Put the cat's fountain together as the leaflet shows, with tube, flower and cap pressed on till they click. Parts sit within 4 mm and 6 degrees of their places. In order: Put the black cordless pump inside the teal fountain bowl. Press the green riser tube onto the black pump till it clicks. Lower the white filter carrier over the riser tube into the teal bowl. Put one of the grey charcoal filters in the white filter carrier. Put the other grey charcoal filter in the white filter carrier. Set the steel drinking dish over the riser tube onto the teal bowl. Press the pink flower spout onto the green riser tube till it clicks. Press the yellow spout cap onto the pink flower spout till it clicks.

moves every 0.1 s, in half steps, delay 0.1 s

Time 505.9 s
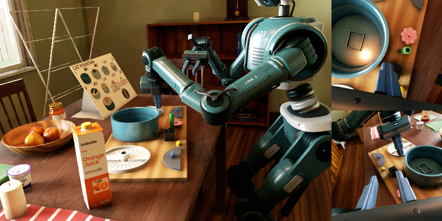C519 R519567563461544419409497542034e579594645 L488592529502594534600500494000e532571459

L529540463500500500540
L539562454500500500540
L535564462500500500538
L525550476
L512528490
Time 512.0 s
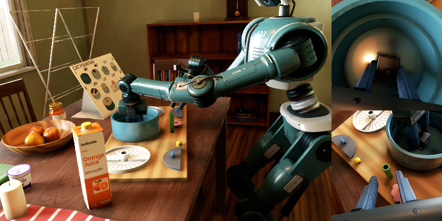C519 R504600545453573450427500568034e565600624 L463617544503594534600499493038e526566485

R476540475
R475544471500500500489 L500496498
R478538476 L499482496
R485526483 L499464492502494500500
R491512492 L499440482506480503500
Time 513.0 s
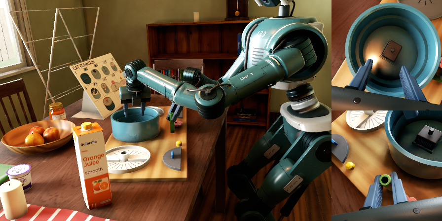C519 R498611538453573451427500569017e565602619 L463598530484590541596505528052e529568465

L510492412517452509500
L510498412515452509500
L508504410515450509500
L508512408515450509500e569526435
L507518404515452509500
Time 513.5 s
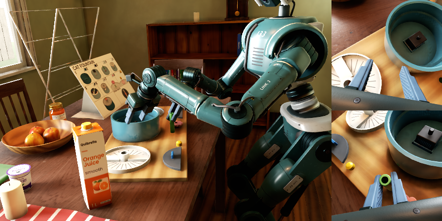C519 R498611538453573451427500569017e565602619 L466597506457581539573505568052e544575441

L507524404515452509500
L502532407513456508500
L499538416511464506500
L490538443506478503500
L487534473502490502500
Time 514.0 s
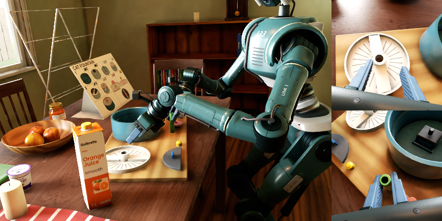C519 R498611538453573451427500569017e565602619 L466605482439574528542500591052e562579428

L489520492
hold
L500500500
hold
R500496500
R500480500
R498458500
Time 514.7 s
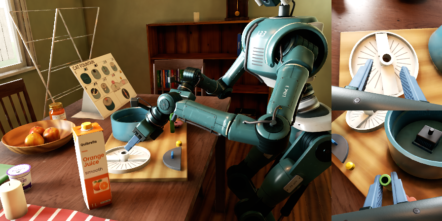C519 R498611538453573451427500569017e565602619 L465608481438573527540500592052e563580428

R494428501e466482486
R487406504
R474402510
R454414516
R429444524
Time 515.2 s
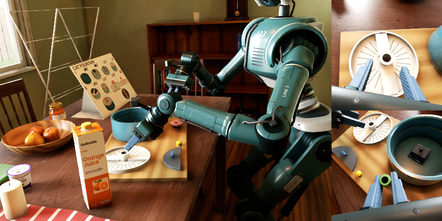C519 R495592539453573451427500569017e555595616 L465608481438573527540500592052e563580428

R412478529
R403512531
R407534530e491490496
R433544523
R459542515
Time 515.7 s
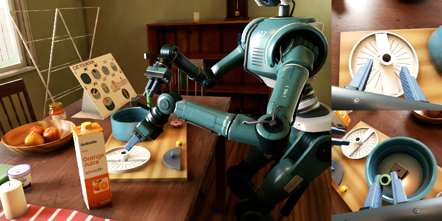C519 R473588546454574450427501569017e546586615 L465608481438573527540500592052e563580428

R482528507
R493512503
hold
R500500500
R498500498
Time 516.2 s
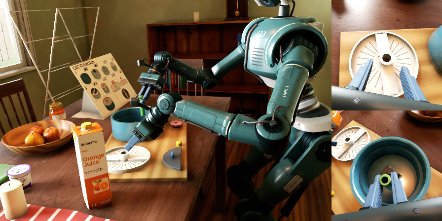C519 R467594548453573451427500569017e547587615 L465608481438573527540500592052e563580428

R490500488
R480500478
R471506470500500502500
R467510468
R476512475
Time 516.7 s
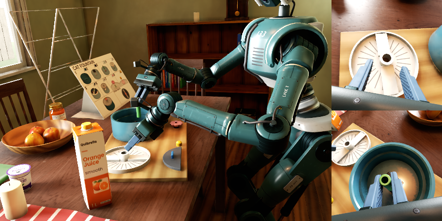C519 R463594544453573450427500569017e545585611 L465608481438573527540500592052e563580428

R488512486
R496514497
R498516500
R500522500
R500526500
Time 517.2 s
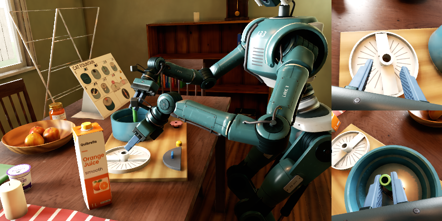C519 R460598541453573450427500569017e544585608 L465608481438573527540500592052e563580428

R500538500
R498528500
R500532500
R498528500
R500516502
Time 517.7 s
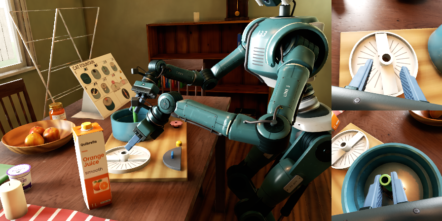C519 R460600541452572450427499569017e545586608 L465608481437573527540500592052e563580428

R500506502
R500502502
hold
hold
hold
R500500500502500500515 L489512504
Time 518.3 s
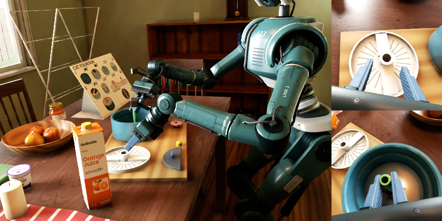C519 R460600541452572450427500569017e544586608 L465608481438573527540500592052e563580428

R500498500500500500500 L478526508
L467538514
R502496500 L463542516500502500487
R507490507 L469538515
R517482521500498500493e507504516 L480526511
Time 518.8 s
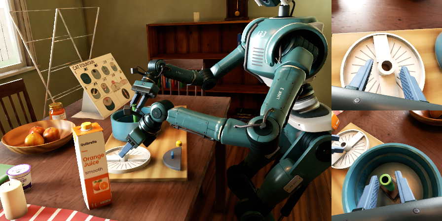C519 R461600541452572450427500569032e544586608 L458617483438574528540500591047e559583433

R532480546500490500500e518510538 L491512504
R547488567500482500500 L496502501500498502461
R555500581502476500500
R558506584502472500500 L500500500500500500500
R558510586500470498500
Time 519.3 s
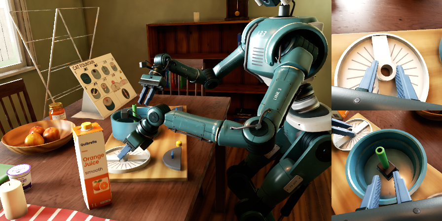C519 R471597556459573445419499559025e550588620 L456619485438573527540500592033e557585436

R560514586500468498500
R559514588500468500500e550502564
R559516588500468500500e549502557
R560518586500468498500
R560520586500468498500
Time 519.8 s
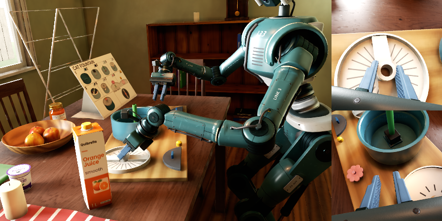C519 R486600579476573436406499534025e562589638 L456619484438573527540500592033e557585436

R559522588500468500500
R559524588500470500500
R559526582500476498500
R552526572500480498500
R538526551
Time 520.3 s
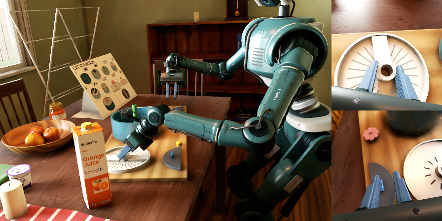C519 R502606601493573432401499510025e575586651 L456619484438573527540500592033e557585436

R524524527
R510514510
R504506503502498500500
R500500500
hold
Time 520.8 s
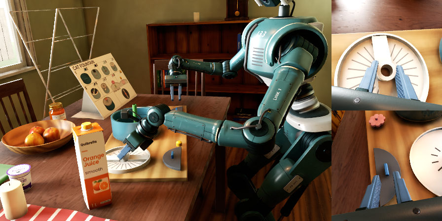C519 R506610606495573432400499506025e581585655 L456619484438573527540500592033e557585436

L500496500
L500482500
L500464500
L501438504
L502416513
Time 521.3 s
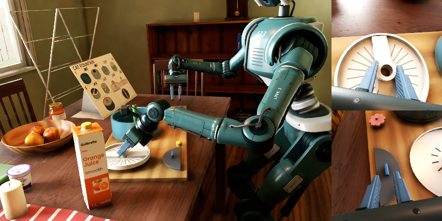C519 R506610606496574432400499506025e581585655 L456614484438573527540500592033e557584435

L503404527
L505408541
L506418560
L505432572
L507444585
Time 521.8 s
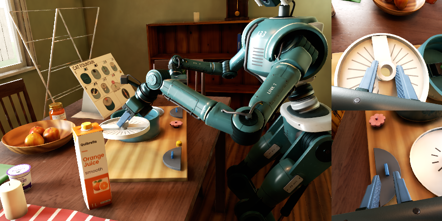C519 R506610606496574432400499506025e581585655 L457591495438573527540500592033e549578437

L508454591
L509466595
L509474599502500500500
L510484601
L510492601
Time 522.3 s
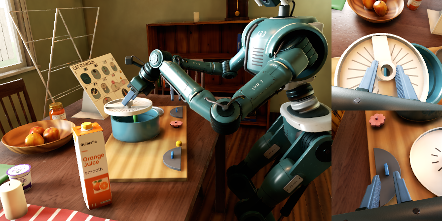C519 R506610606496574432400499506025e581585655 L459581519438573528540500592033e538576451

L509500597
L510506593
L508516568
L505520541
L501516518
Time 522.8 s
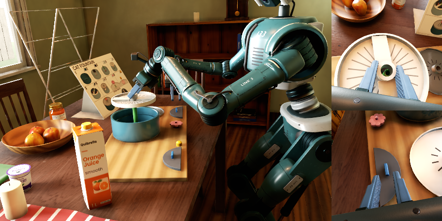C519 R506610606496574432400499506025e581585655 L461583541438573527540500592033e531575468

hold
hold
hold
L500504500
L498508500
L498510500498500502500
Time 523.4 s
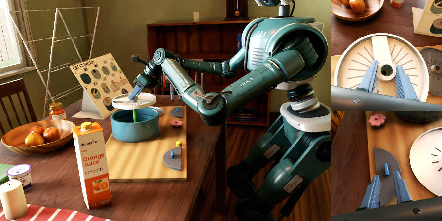C519 R506610606496574432400499506025e581585655 L461584543438573528540500592033e532576470

L500508500
L500512500500500500500
L500520500
L500530498
L502538500
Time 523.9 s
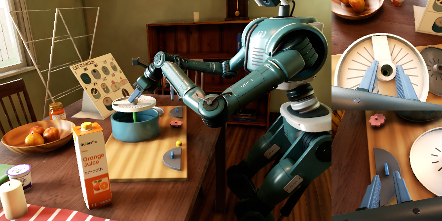C519 R506610606496574432400499506025e581585655 L461588543437573527540500592033e533578469

L502542498
L500544498
L500544498
L500542500
L500534500
